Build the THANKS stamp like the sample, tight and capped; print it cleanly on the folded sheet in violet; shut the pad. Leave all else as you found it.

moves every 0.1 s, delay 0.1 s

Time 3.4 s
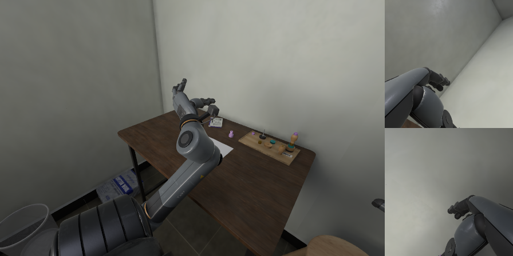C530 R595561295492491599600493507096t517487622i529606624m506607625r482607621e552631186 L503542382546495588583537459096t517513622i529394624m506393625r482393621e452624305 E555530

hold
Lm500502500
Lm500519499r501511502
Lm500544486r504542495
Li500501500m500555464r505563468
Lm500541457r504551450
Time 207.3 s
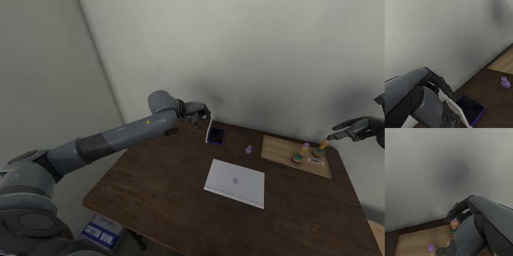C541 R619589347459582540580511560031t517514623i526579625m506543575r487540567e620586230 L510604377532594512440530426016t517476624i526431625m506456575r487460567e404584304 E521541

R505480495e504490501 L508504509516520510500t500498499i500503499m500499500r500501500
R505481495 L507504508516520511500t500489498i499508498m500500498r500500498
R504483495 L507504508516520511500t499504501i501492502m500500502r500500501
R504484496 L508504508515520510500
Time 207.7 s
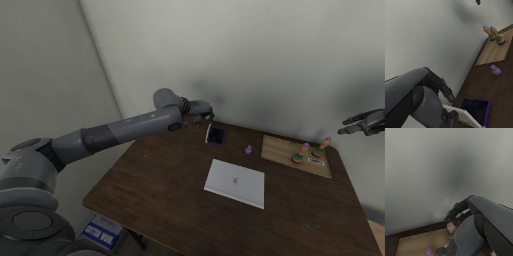C541 R621581345459582540580511560031t517514623i526579625m506543575r487540567e622582230 L513606381522594526416532456004t517469622i525441623m506456573r487460565e406578309 E521541

R504486497 L507504508515520510500t500506502
R503488497 L507504508516520510500
R503490497 L506503508515519510500
R502491497 L506503507514517509500
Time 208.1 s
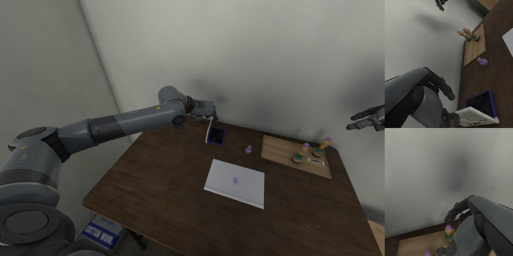C541 R623575344459582540580511560031t517514623i526579625m506543575r487540567e623580230 L516608385518589541404524489014t517475624i525433625m506456575r487460566e409573314 E521541

R502493498 L505502505511514507500
R501494499 L503502503507509505500
L501501502504505503500
hold
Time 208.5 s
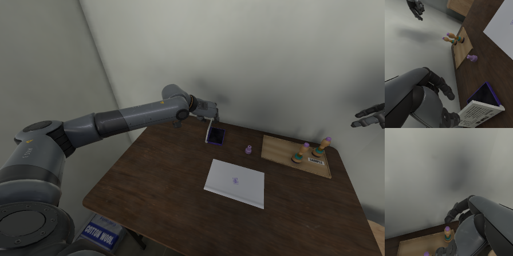C541 R623572343459582540580511560031t517514623i526579625m506543575r487540567e623578230 L517609388518585550402515509014t517475624i525433625m506456575r487460566e412570316 E521541

hold
hold
L501507501t500499500i500501500
L501514503
L501517505
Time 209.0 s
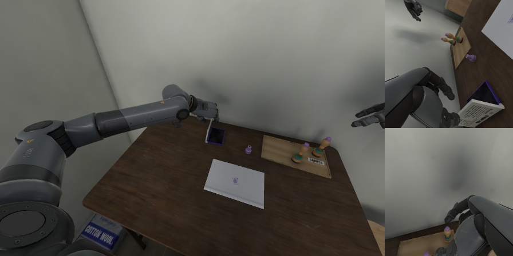C541 R623572343459582540580511560031t517514623i526579625m506543575r487540567e623578231 L517610388518584551402514510013t517474624i525433625m506456575r487460566e413571317 E521541

L502516506
L502515507
L503513506
L508509502501500504500
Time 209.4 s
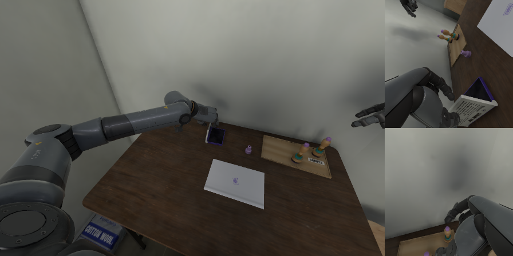C541 R623572343459582540580511560031t517514623i526579625m506543575r487540567e623578231 L518617390517584551402514510012t517474624i525434625m506456575r487460567e415574317 E521541

L514504498503500509500
L516503495504500512500
R501500499 L516504495504500513500
L515506495504500514500
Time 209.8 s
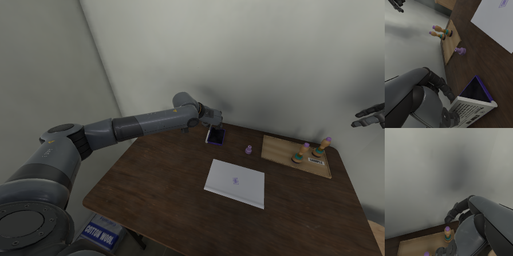C541 R623572343459582540580511560031t517514623i526579625m506543575r487540567e623578231 L523620390508584553401503511012t517474624i525434625m506456575r487460567e421575320 E521541

L515506495504500514500
L514508495504500513500
L514509496504500513500
L512511496504500513500
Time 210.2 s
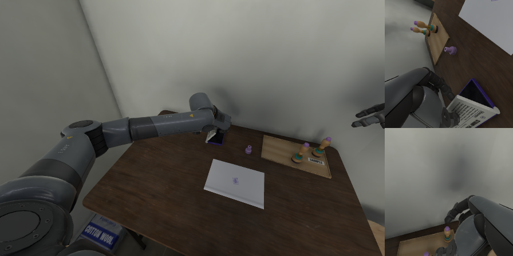C541 R624572343459582540580511560031t517514623i526579625m506543575r487540567e623578230 L528623389492581558402482510012t517474624i525434625m506456575r487460567e431575324 E521541

L512511496504500512500
L512511496504500510500
L512509496503500508500
L511506497501500503500
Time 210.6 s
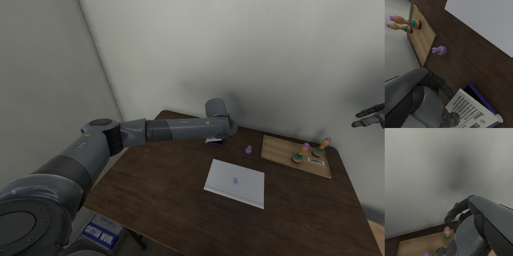C541 R624572343459582540580511560031t517514623i526579625m506543575r487540567e623578230 L533627387477575562407465509012t517474624i525434625m506456575r487460567e441576326 E521541

L511503498499500497500
L507501500496500490500
L502500501494500486500
L499499502494500484500
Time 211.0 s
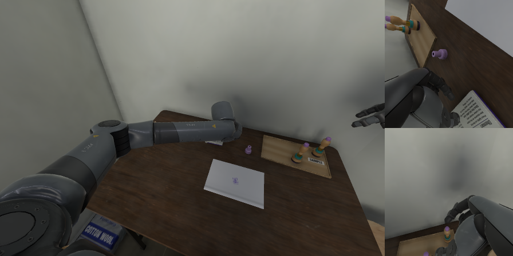C541 R623572343459582540580511560031t517514623i526579625m506543575r487540567e623578230 L538629387480577561406468509012t517474624i525434625m506456575r487460567e444577326 E521541

L500498503494500483500e483504496
L500499503494500483500
L500500503494500483500
L499500504494500483500
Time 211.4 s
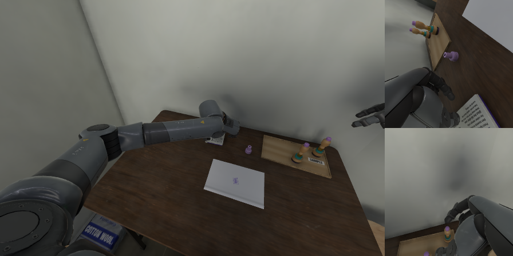C541 R624572343459582540579511560031t517514623i526579625m506543575r487540567e623578230 L539629387499584554401492511012t517474624i525434625m506456575r487460567e437580324 E521541

L499500504494499485500
L499500502497500491500
L500499500499500497500
hold
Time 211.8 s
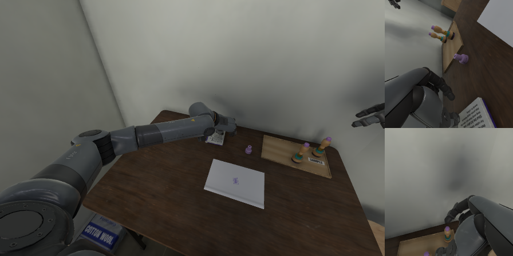C541 R624572343459582540579511560031t517514623i526579625m506543575r487540567e624578230 L539629388517586548401513510012t517474624i525434625m506456575r487460567e433582322 E521541

L500500500500500500500
hold
hold
L499492497t500502500i500497500
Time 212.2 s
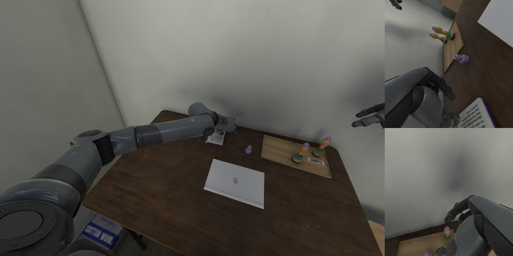C541 R624572343459582540579511560031t517514623i526579625m506543575r487540567e623578230 L539629388517586548401514510012t517474624i525434625m506456575r487460567e433582322 E521541

L498482495t500508499i501492500
L497472492t500512499i501487500
L496466489t500510500
L496461488
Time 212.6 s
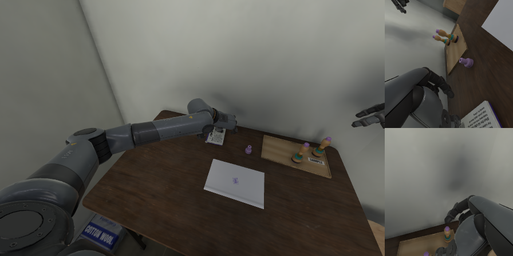C541 R624572343459582540579511560031t517514623i526579625m506543575r487540567e623578230 L538622386517586548401514510023t517480623i526427625m506456575r487460567e430580322 E521541

L496457487
L496460488t500501500
L496466490
L497474492
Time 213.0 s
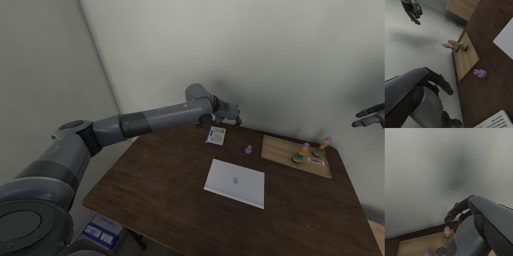C541 R624572343459582540579511560031t517514623i526579625m506543575r487540567e623578230 L536605381517586548401514510031t517486624i526421625m506456575r487460567e425574323 E521541

L498482495
L499491497
hold
hold
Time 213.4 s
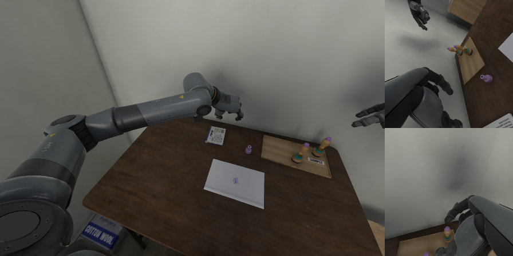C541 R624572343459582540579511560031t517514623i526579625m506543575r487540567e623578230 L536597379517586548401514510032t517486624i526421625m506456575r487460567e424570323 E521541

hold
hold
hold
hold
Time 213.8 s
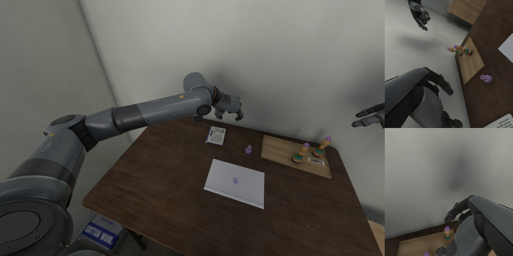C541 R624572343459582540579511560031t517514623i526579625m506543575r487540567e623578230 L536597379517586548401514510032t517486624i526421625m506456575r487460567e424570323 E521541

hold
hold
hold
hold
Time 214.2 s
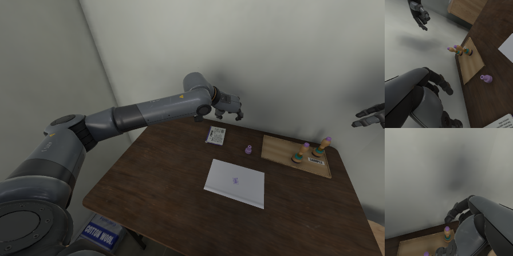C541 R624572343459582540579511560031t517514623i526579625m506543575r487540567e623578230 L536597379517586548401514510032t517486624i526421625m506456575r487460567e424570323 E521541

done
